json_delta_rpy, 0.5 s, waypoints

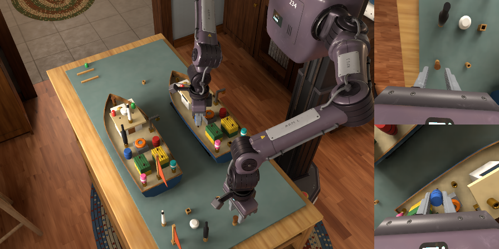R 486 83 128, 0 0 -100, -38 -93 0, 27. L 513 455 84, 0 0 -100, 13 -99 0, 38. Base. Camera 853 929 1135, -24 -62 -75, -93 37 -1

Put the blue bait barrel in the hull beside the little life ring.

{"right": {"position": {"x": 0.3, "y": -2.8, "z": -0.8}, "grip": 0.17}, "left": {"position": {"x": 0.5, "y": -2.7, "z": 0.0}}, "base": {"forward": 0.1, "left": 0.1, "turn_left": 0.0}}
